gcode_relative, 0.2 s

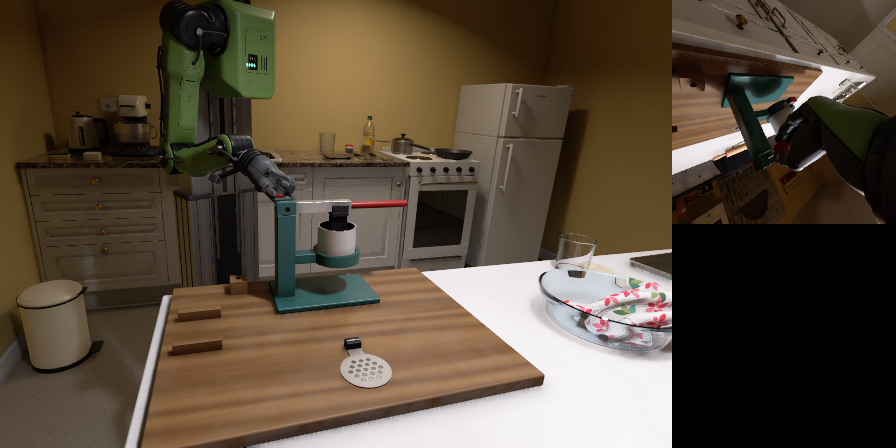R 481 -213 201, 86 -51 0, 41 68 -61, 12, tips 15 32 124, 24 59 126, 6 60 125, -10 43 56. Base. Camera 1072 -691 383, -64 71 -29, 73 68 4

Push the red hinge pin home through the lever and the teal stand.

G91 G1 X0.4 Y0.1 Z0.6 A-3.6 B2.6 C1.4 S0.0
